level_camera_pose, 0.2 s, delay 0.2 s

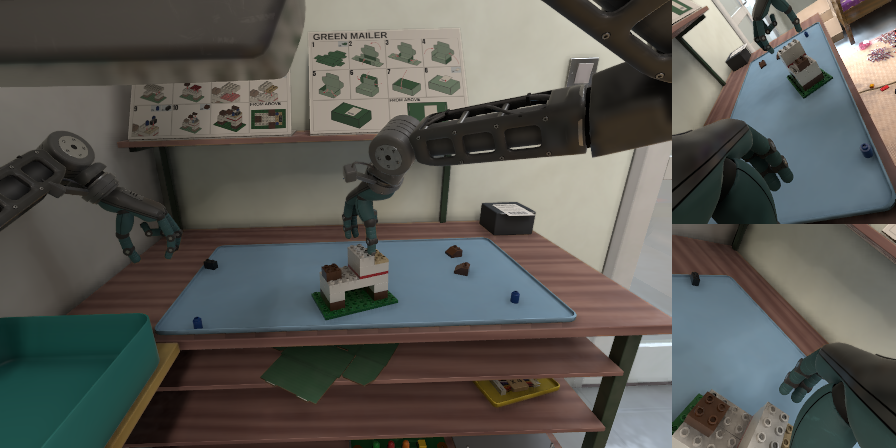R 43 259 627, 0 100 0, -36 0 93, 77, tips 15 0 124, 23 92 126, 6 93 125, -10 40 63. L -373 272 613, 0 100 0, -93 0 -36, 43, tips 15 -18 124, 24 -76 125, 7 -76 125, -10 -40 66. Base. Camera 399, -1 34 94, 100 3 0
R511565407500600500464500593077t500500500i500500500m500500500r500500500 L407568403500600500407500464043t500500500i500500500m500500500r500500500 B500500500

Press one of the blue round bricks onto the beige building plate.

R511561407500600500464500593076t500501500i501499500r500500502 Li499500500
